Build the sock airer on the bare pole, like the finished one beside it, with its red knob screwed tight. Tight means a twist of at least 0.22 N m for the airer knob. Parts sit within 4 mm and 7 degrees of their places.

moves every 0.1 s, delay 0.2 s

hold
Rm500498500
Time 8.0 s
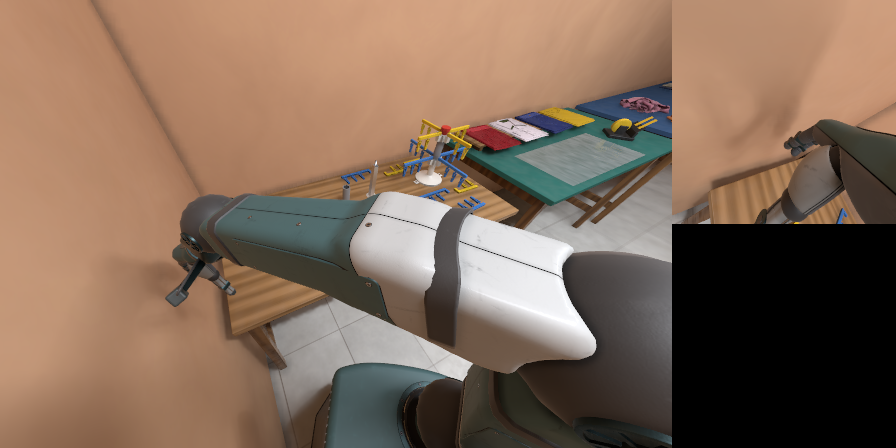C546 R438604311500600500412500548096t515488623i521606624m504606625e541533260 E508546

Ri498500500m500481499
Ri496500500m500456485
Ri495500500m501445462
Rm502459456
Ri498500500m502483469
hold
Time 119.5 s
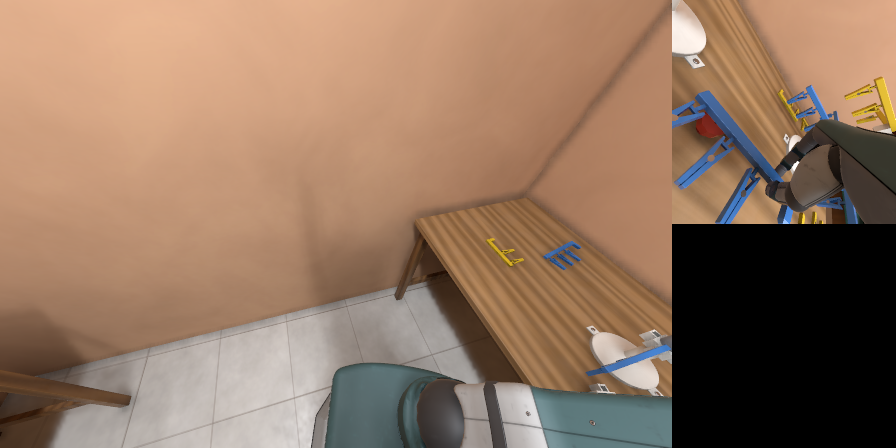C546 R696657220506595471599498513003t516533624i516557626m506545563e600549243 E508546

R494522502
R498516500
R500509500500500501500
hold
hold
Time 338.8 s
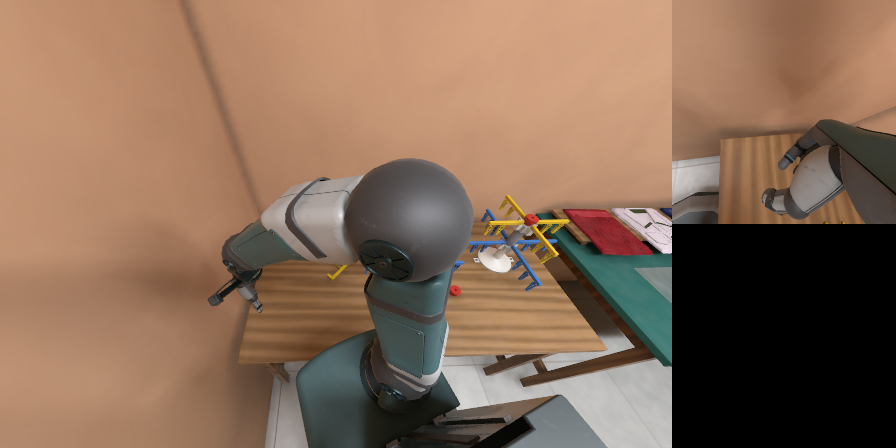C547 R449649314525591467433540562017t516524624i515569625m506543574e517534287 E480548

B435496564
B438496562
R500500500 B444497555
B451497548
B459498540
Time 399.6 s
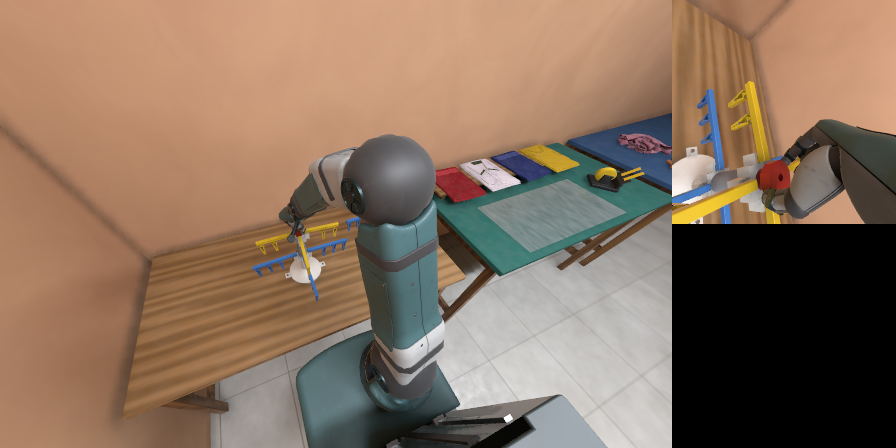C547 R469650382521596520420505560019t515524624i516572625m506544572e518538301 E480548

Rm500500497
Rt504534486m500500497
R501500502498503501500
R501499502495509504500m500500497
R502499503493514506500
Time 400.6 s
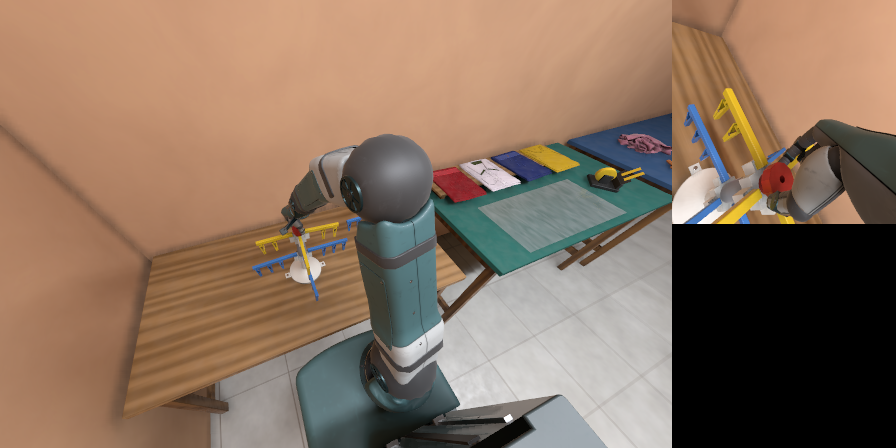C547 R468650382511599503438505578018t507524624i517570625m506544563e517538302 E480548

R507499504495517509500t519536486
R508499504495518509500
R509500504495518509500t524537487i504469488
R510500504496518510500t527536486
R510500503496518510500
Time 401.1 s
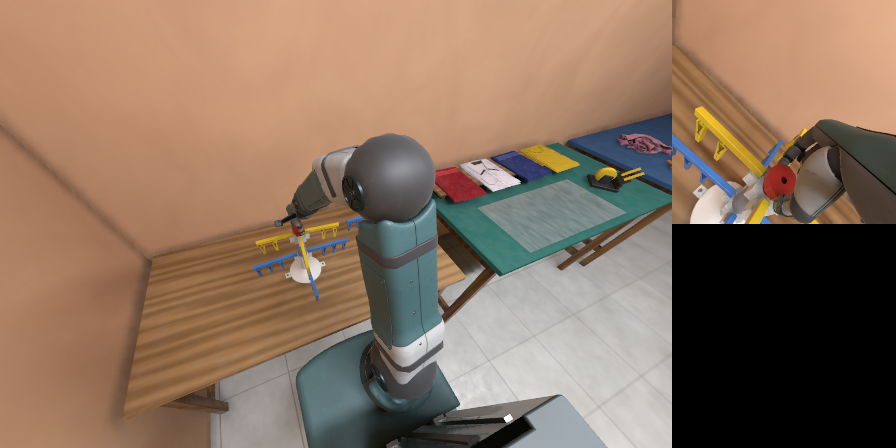C547 R468650382494600493462505592017t500525622i516569625m506545563e518538303 E480548

R511500503497518511500t530537486
R511501502497518511500
R511501502498518512500t531536486i502468487
R510501502499515510500i502466485
hold
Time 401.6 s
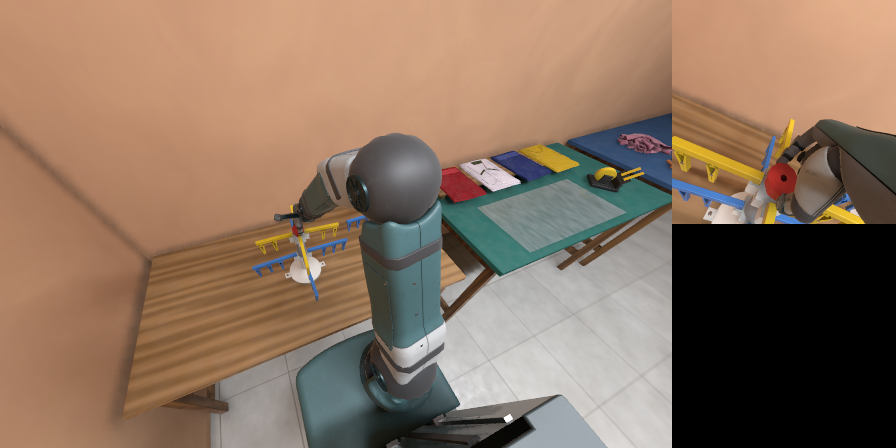C547 R468650382473596492488505599015t498528621i519570626m506545563e519538302 E480548

Rt531531488i499464484
hold
hold
Rt515518497i500481495
Rt500501500i501500500
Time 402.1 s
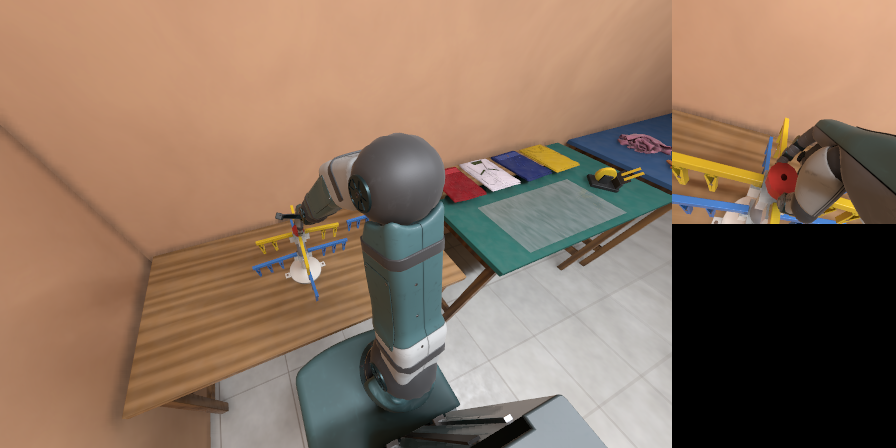C547 R468649382467594494495505600014t498529621i518571626m506545563e520537301 E480548

Rt501498500i502502500
Rt501496500i501504500
Rt506487501i499508499m500499503
Rt512488503i497508499m500499507
R502500501500501500500t513492503i496504499m500498507
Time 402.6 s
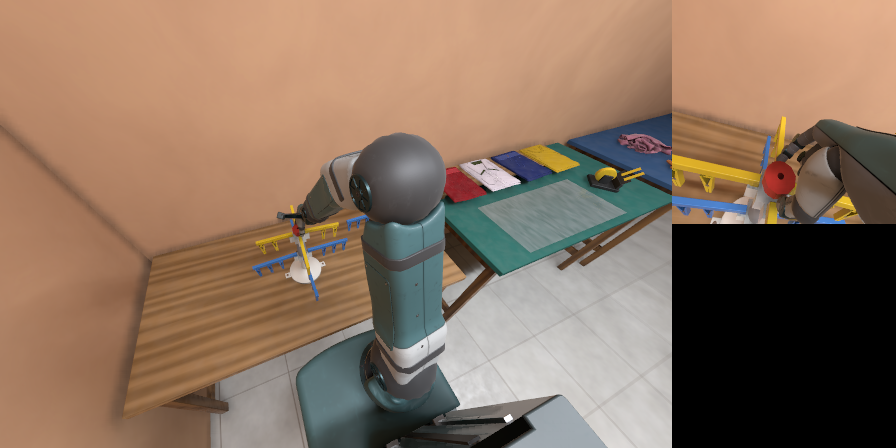C547 R470650382466594494497505600020t498526621i521575626m506545563e520538301 E480548

R501500501t510498502i496498500m500500506
Rt506500501m500500505
hold
R499500500500496496500t502500501
R498499501501488490500m500500501
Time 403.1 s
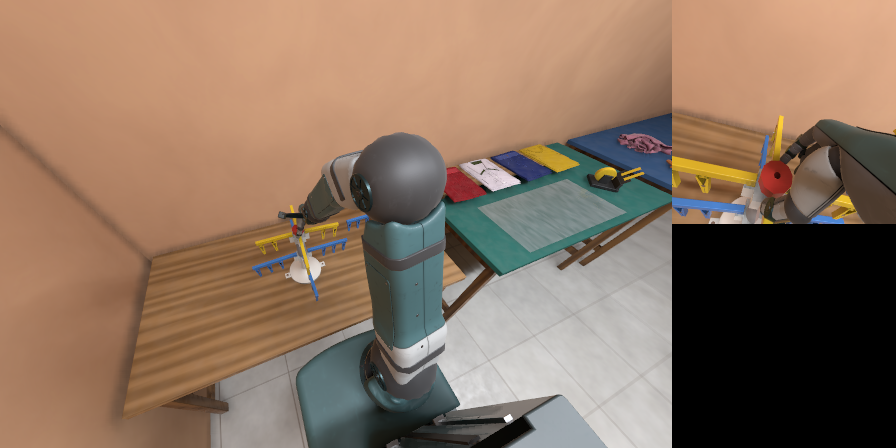C547 R470650383466594495498505600031t513515624i516579626m506543573e520538301 E480548

R497499501502482486500t501500500
R497499500503479486500
R497500499504479486500
R497500500504479487500
R497500499505479487500
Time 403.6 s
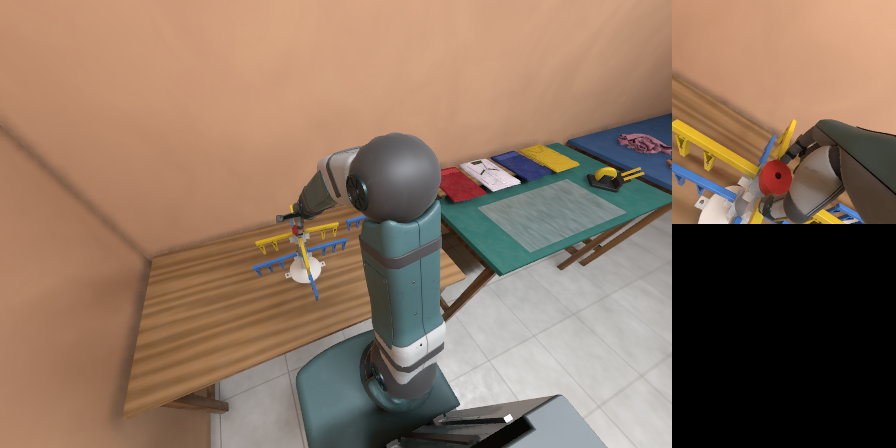C547 R470650383487599492472505596030t515516624i515578626m506543574e519538302 E480548

R497499499506479488500
R497500498507479489500
R497500498508479489500
R498500497509479490500
R499500497510479490500
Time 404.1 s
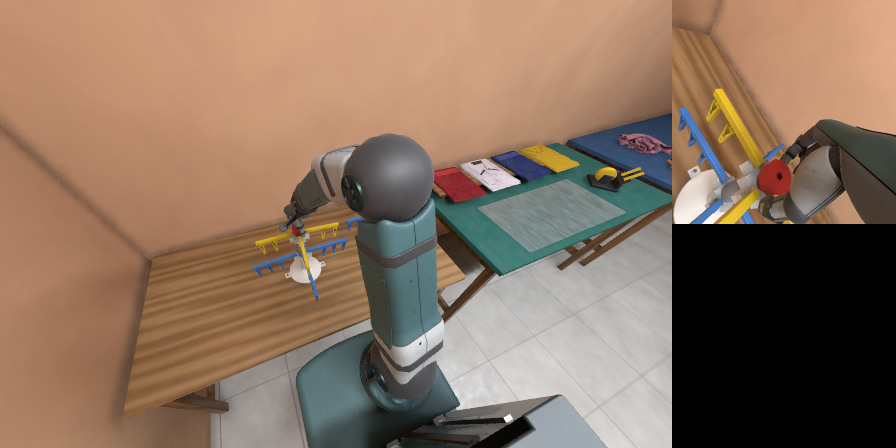C547 R469650383511599503438505578030t515515624i515578626m506543574e518538303 E480548

R499500498509484492500
R499500499504492496500
R499501499501498499500
hold
hold
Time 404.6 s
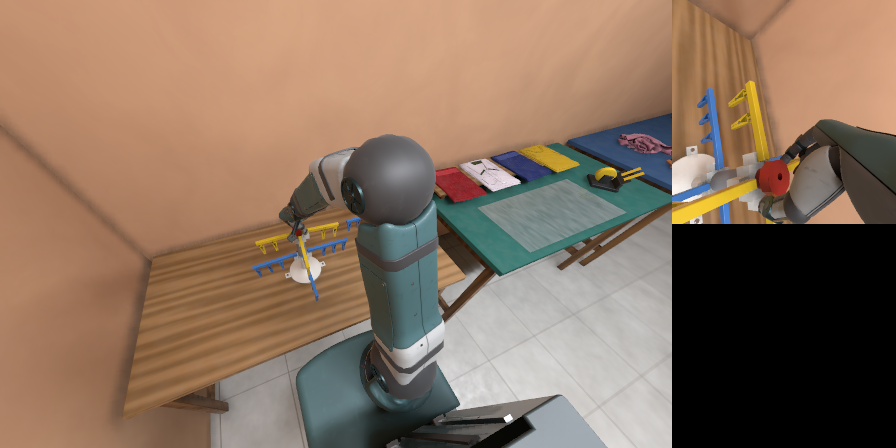C547 R469650382521596520420506560030t515515624i515578626m506543574e518538301 E480548

Rt501505500i500494500
hold
Rt500505500i500494500
Rt500504500i500499500
Rt500504500
Rt500501500
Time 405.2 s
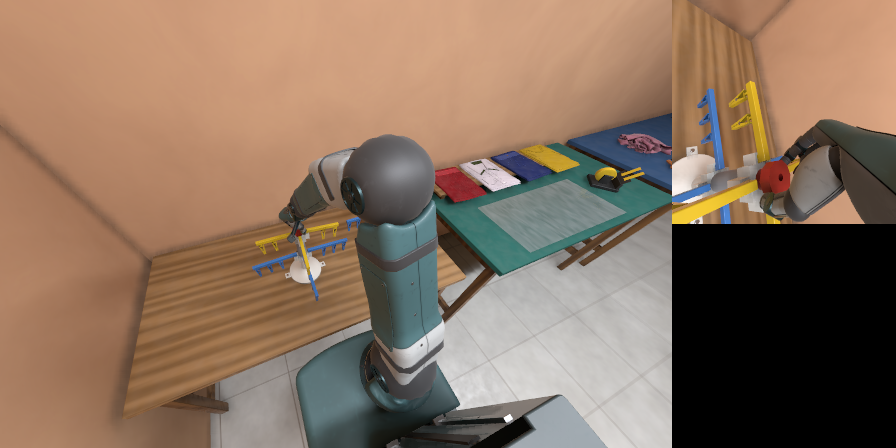C547 R469650382521596520420505560024t515520624i515574626m506543574e518538301 E480548

Rt501511498i502485497m500500499
Rt502524493i503471491m500500497
Rt503534487i505463485
Rm500500497
Rt503534487i506464485m500500497
Rm500500497
Rm500500497
hold
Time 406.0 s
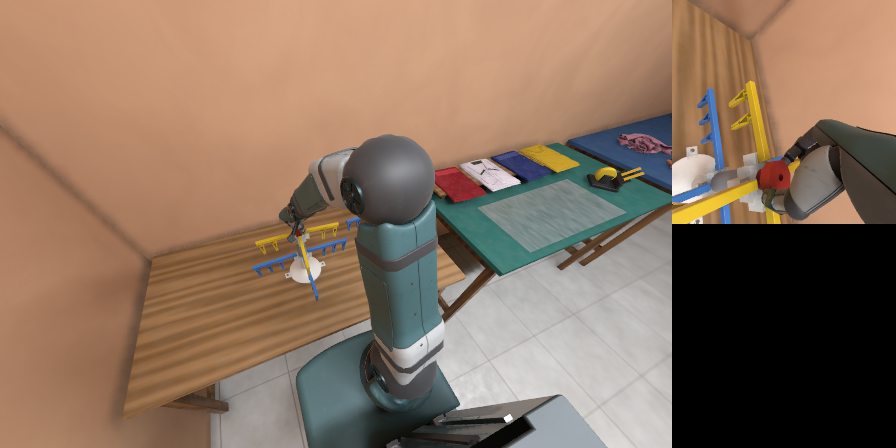C547 R469650382521596520420505560019t516524624i515571625m506543569e518538301 E480548

R500499500498503502500m500500497
R501499501495510504500
R501499502492514506500m500500497
R501499502492516507500
R502499502493516508500
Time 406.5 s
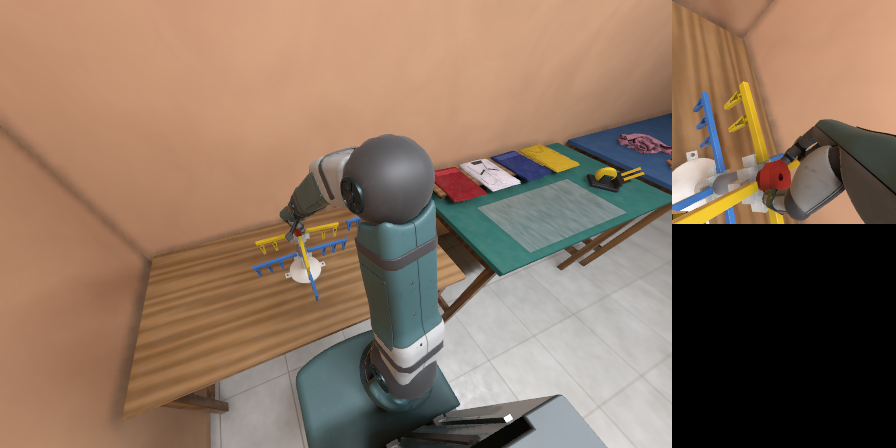C547 R469650382518597513426505567018t514524624i516571625m506543565e518538302 E480548

R503499502494516508500t508534487i504465486m500501499
R504499502494516508500
R504499502494517508500t512535487m500502499
R505499502494517509500
R505499502495517509500t517534487
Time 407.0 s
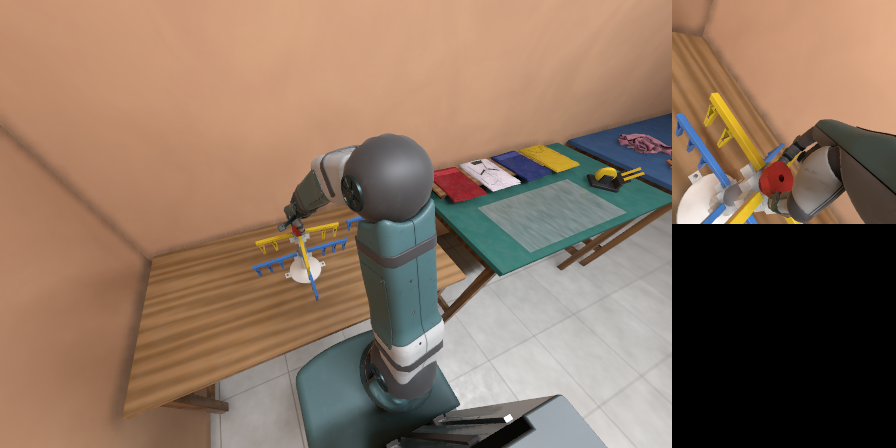C547 R469650382505600498447505585018t507524623i519570625m506544563e518538303 E480548

R506499502496517509500
R506499501496517510500t521534488
R506499501497517510500t523534488
R507500501497517510500
R507500501498517511500t527533487i500466485
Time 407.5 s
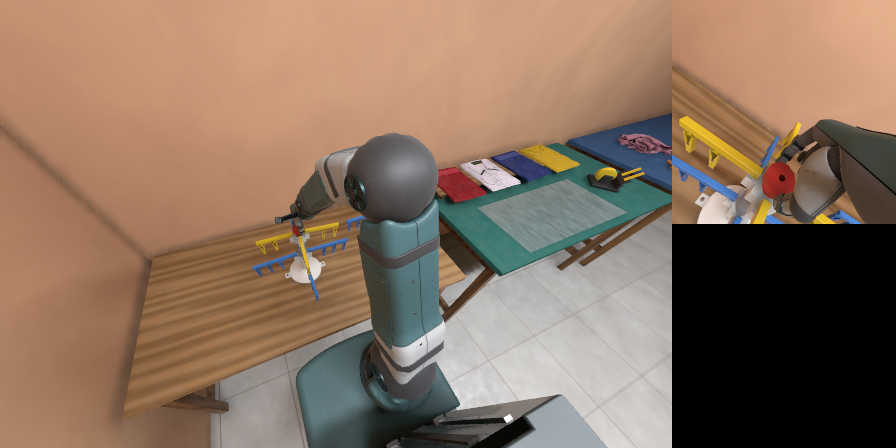C547 R469650382486599491473505596016t501527622i520569625m506545562e519538302 E480548

R508500501498517512500t529532488i500465485
R508500501499514510500t531532488
hold
hold
hold
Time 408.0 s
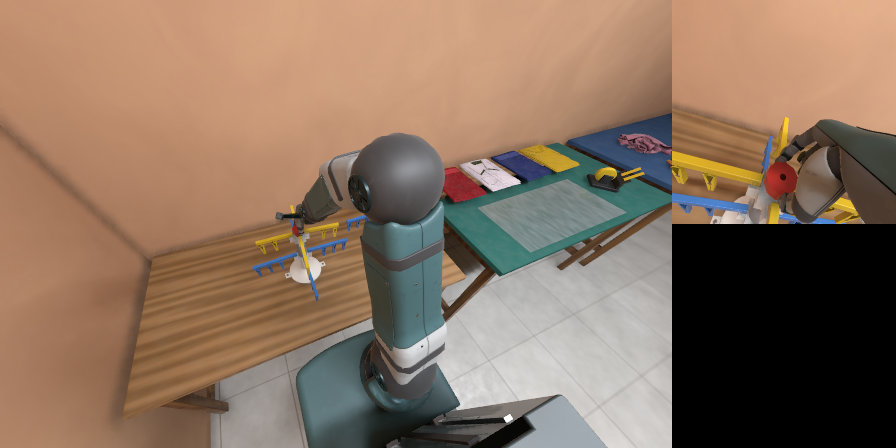C547 R468650382467594494496505600013t497530620i521570626m506545562e520538301 E480548

Rt515516497i498478492
Rt500501500i501500500
Rt500498500i500502500
Rt502495501i501504500
Rt506486502i498509500m500499503
Rt513486503i497509499m500498507
R502500501t514491503i495505499m500498507
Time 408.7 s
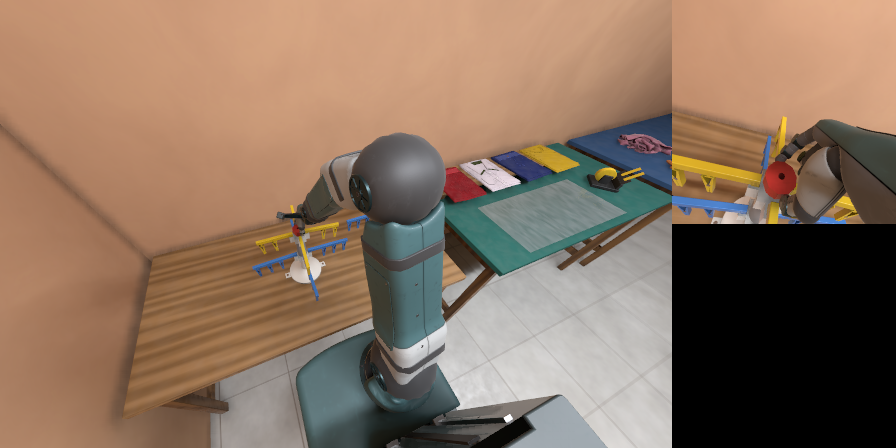C547 R469650382466594494497505600017t496528620i522574627m506545562e520538301 E480548

Rt511497502i495498499m500499507
Rt507500502m500500505
Rt504500501
R498500499501497498500m500500502
R494499498502491495500m500500501
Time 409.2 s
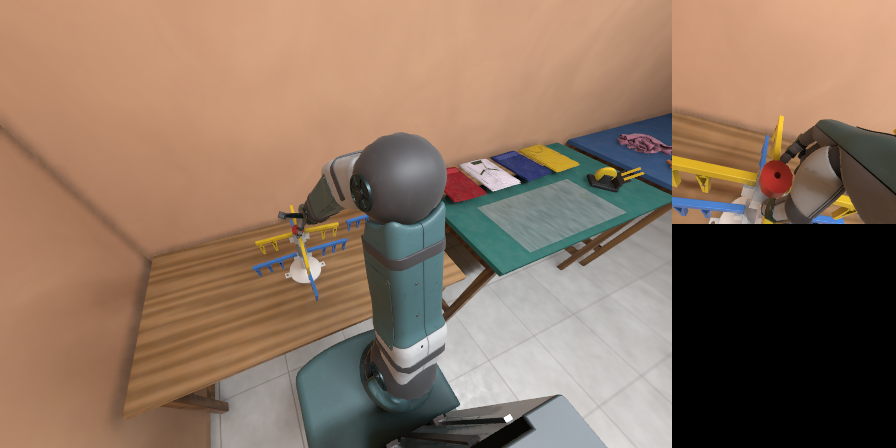C547 R470650382466594495498505600031t512515624i516579625m506543572e520538301 E480548

R490498497503486492500
R488498495505482490500
R487498494505480489500
R487498494505479488500
R485498494505479489500t501500500
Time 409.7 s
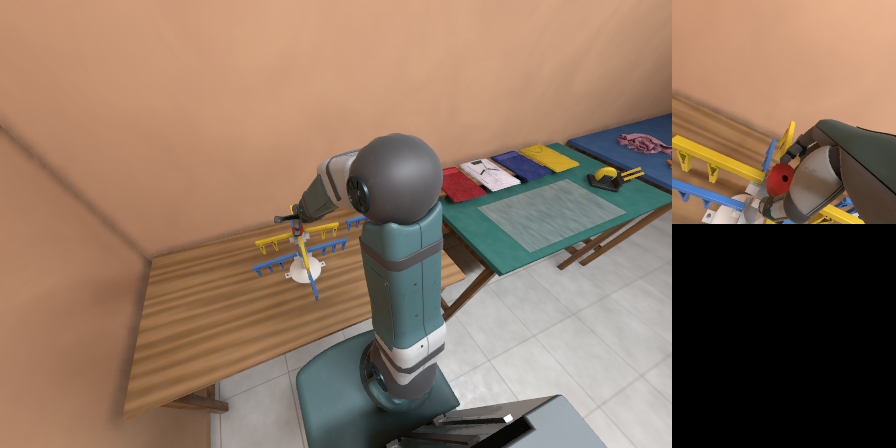C547 R467649381478597494480501598030t514516624i515578625m506543574e519538301 E480548

R483498492506479489500
R478498490505482492500
R470499488502487496500
R465501487500490499500
R465505487500492500500
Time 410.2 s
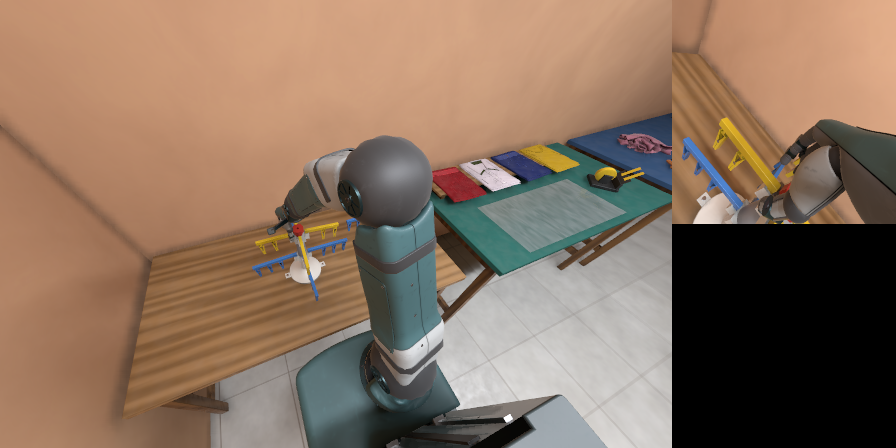C547 R459648378499600500445500584030t515516624i515578625m506543574e516538301 E480548

R475510487500494500500
R490517487
R500516487500499501500
R504508487
R504501488500499500500
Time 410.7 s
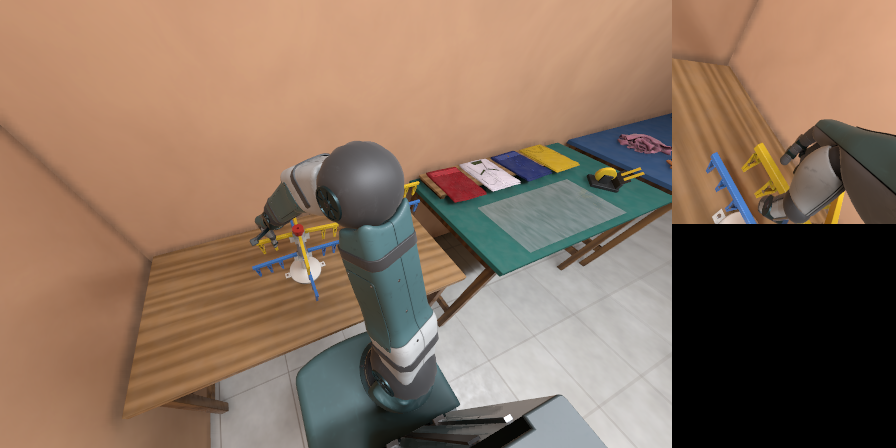C547 R446653371501600500435500576030t515516624i515578625m506543574e510540302 E480548

R503500490
R503501491
R503500491i501493500
R503500492500499500500i502490500
Ri502486500
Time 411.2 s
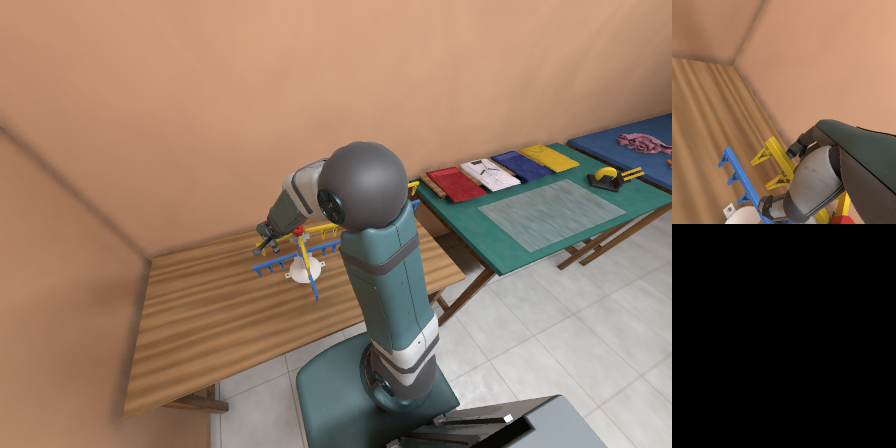C547 R448655366500600500434500575034t515516624i514585625m506543574e511539300 E480548

Ri503483500
Ri503481500
Ri503480499
Ri504478498
R501501495i504477498
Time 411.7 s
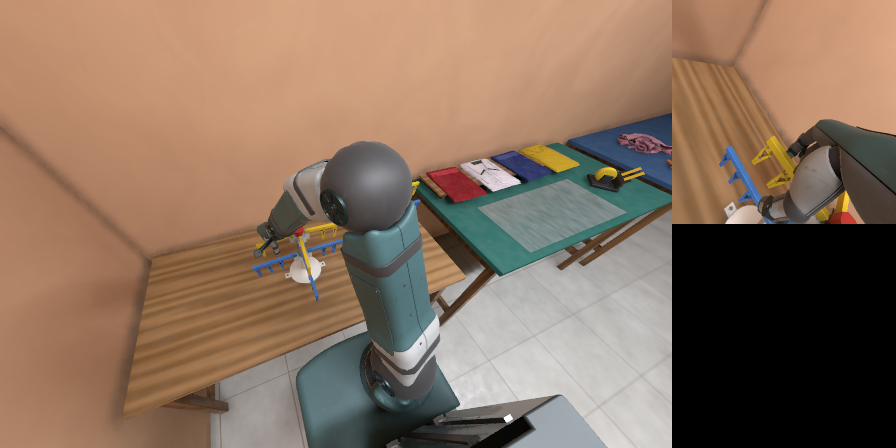C547 R449655365499600501434499575035t515515624i514587625m506543574e512539299 E480548

Ri504476498
R502501492i503475497
R503501490i503475497
Ri503473496
R502501491499499499500i504472496
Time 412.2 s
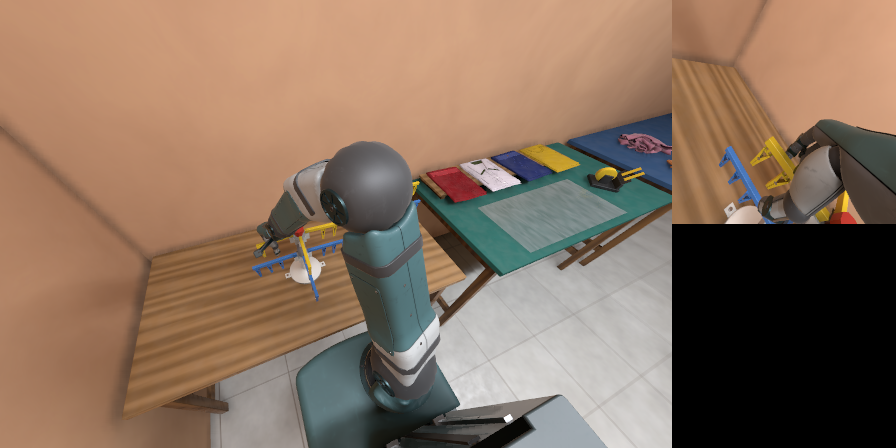C547 R449655365499600501434499575034t515515624i514585625m506543574e512539299 E480548

R502501492i504471495
Ri504469495
Ri504468494
R501501496i504468494
R499501500499500499500i505468493
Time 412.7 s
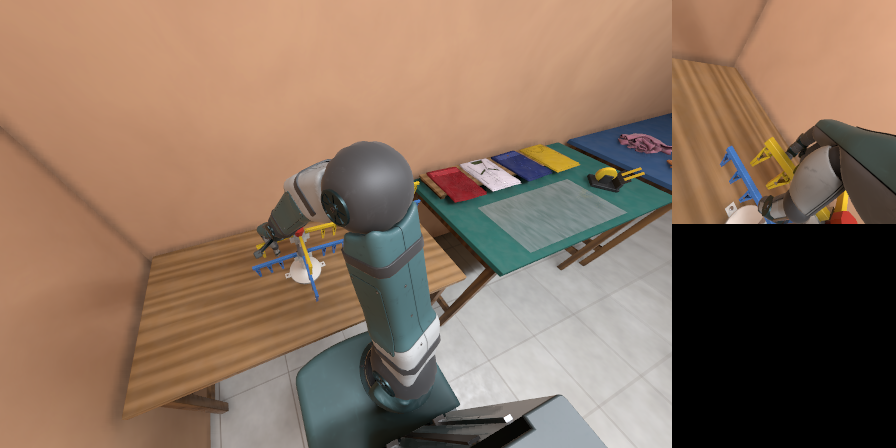C547 R449655364499600501434499575033t515516624i514584625m506543574e512539299 E480548

R498501504i504469493
R497500506i503472493
R497493506500500500500
R498484506500501500500i502481495
R500472503i502486496
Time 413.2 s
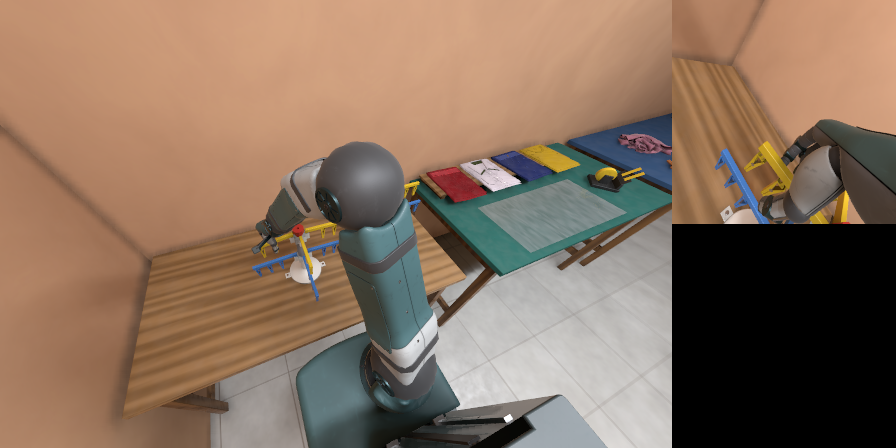C547 R447655368500600500434500575025t515516624i517568624m506543574e511540301 E480548

R503463498i501493498
R507459493i498513503
R512459487i497521505
R515462484i497519504
R514467485i499511501
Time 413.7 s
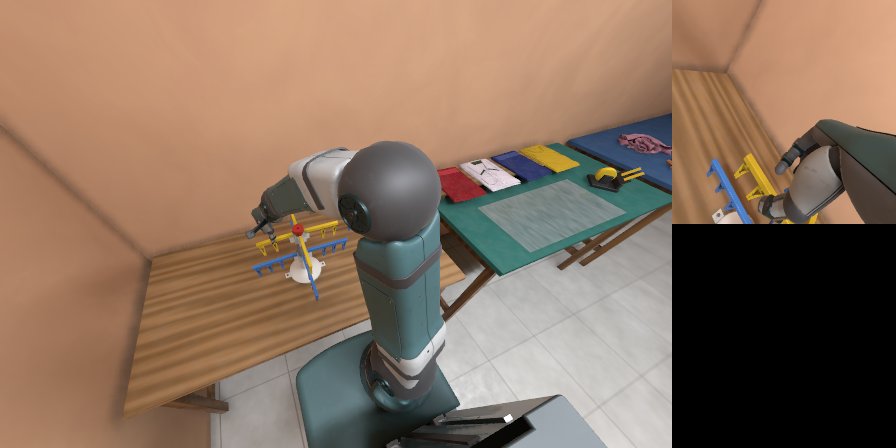C547 R448638368500600500435500576022t515516624i517562623m506543574e517536295 E480548

R511474488i499505500
R508479491
R505487495
R502495498
hold
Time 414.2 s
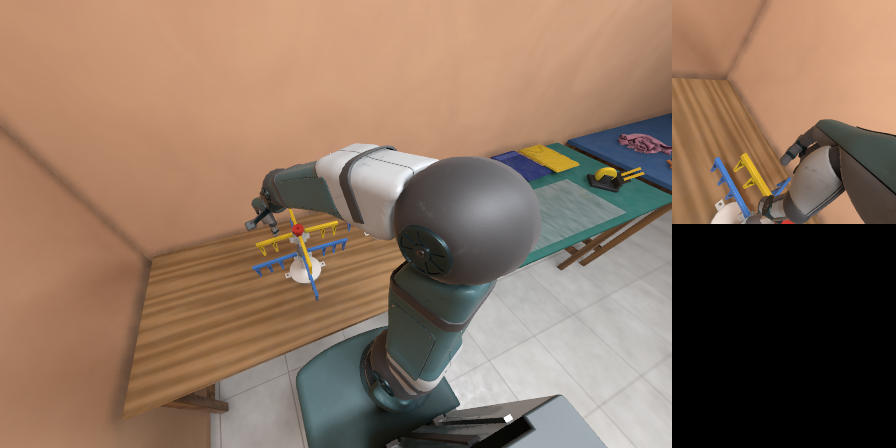C547 R454623361500600501435499576030t515515624i515578625m506543574e528532282 E480548

hold
hold
hold
hold
hold
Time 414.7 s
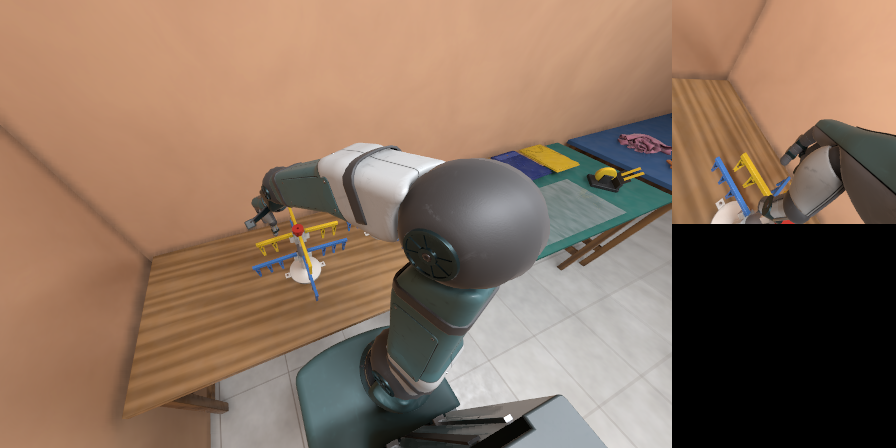C547 R455622361500600500435500576030t515515624i515578625m506543574e528532281 E480548

hold
hold
hold
hold
hold
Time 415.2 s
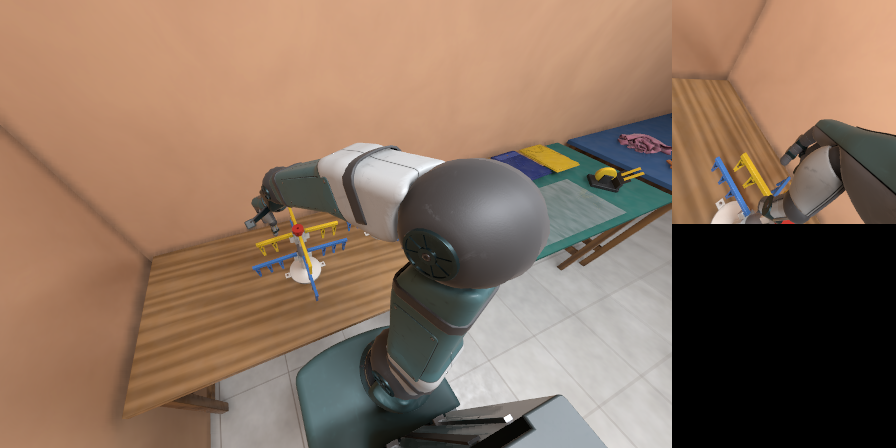C547 R455622361500600500435500576030t515515624i515578625m506543574e528532281 E480548

done
